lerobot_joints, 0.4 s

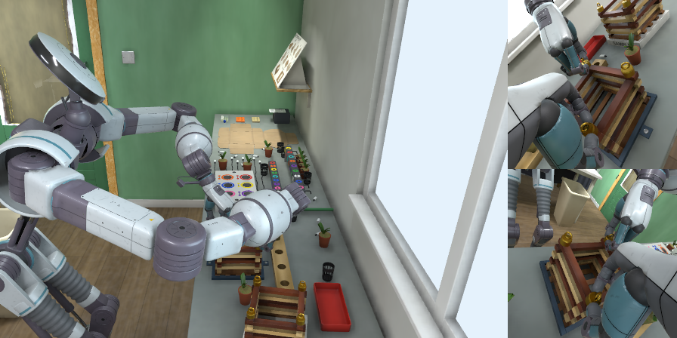R joints 108 33 -89 83 120 -82 -87, 699 -64 117, 0 -2 -100, -68 73 -1, 7, tips 24 39 132, 27 76 135, 9 55 88. L joints 103 52 -90 134 45 -67 57, 568 64 115, 0 2 -100, -85 52 1, 6, tips 24 -38 132, 26 -77 134, 9 -54 88. Torso joints 442. Base. Camera 602 -1278 976, 5 91 -42, 100 -4 3
{"right_j1.pos": 108.3, "right_j2.pos": 33.5, "right_j3.pos": -89.5, "right_j4.pos": 83.4, "right_j5.pos": 119.9, "right_j6.pos": -82.2, "right_j7.pos": -86.5, "right_grip.pos": 6, "right_thumb_x.pos": 23.8, "right_thumb_y.pos": 38.6, "right_thumb_z.pos": 132.2, "right_index_x.pos": 26.5, "right_index_y.pos": 76.5, "right_index_z.pos": 134.8, "right_middle_x.pos": 8.9, "right_middle_y.pos": 54.7, "right_middle_z.pos": 87.5, "left_j1.pos": 102.7, "left_j2.pos": 52.4, "left_j3.pos": -90.4, "left_j4.pos": 133.8, "left_j5.pos": 45.0, "left_j6.pos": -66.5, "left_j7.pos": 57.2, "left_grip.pos": 5, "left_thumb_x.pos": 24.4, "left_thumb_y.pos": -38.5, "left_thumb_z.pos": 132.2, "left_index_x.pos": 26.5, "left_index_y.pos": -76.8, "left_index_z.pos": 134.1, "left_middle_x.pos": 8.9, "left_middle_y.pos": -53.9, "left_middle_z.pos": 88.1, "t1.pos": 442.4, "forward.pos": 0.0, "left.pos": 0.0, "turn_left.pos": 0.0}

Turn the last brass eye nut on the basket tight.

{"right_j1.pos": 110.3, "right_j2.pos": 43.7, "right_j3.pos": -93.6, "right_j4.pos": 97.6, "right_j5.pos": 109.9, "right_j6.pos": -54.2, "right_j7.pos": -45.4, "right_grip.pos": 0, "right_thumb_x.pos": 25.7, "right_thumb_y.pos": 50.6, "right_thumb_z.pos": 127.5, "right_index_x.pos": 28.4, "right_index_y.pos": 64.4, "right_index_z.pos": 129.2, "right_middle_x.pos": 8.9, "right_middle_y.pos": 54.7, "right_middle_z.pos": 80.9, "left_j1.pos": 108.4, "left_j2.pos": 54.7, "left_j3.pos": -94.9, "left_j4.pos": 126.0, "left_j5.pos": 73.8, "left_j6.pos": -47.2, "left_j7.pos": 9.1, "left_grip.pos": 0, "left_thumb_x.pos": 25.5, "left_thumb_y.pos": -52.1, "left_thumb_z.pos": 126.8, "left_index_x.pos": 28.3, "left_index_y.pos": -63.1, "left_index_z.pos": 128.0, "left_middle_x.pos": 8.9, "left_middle_y.pos": -54.0, "left_middle_z.pos": 81.2, "t1.pos": 442.4, "forward.pos": -0.1, "left.pos": 0.1, "turn_left.pos": 0.0}
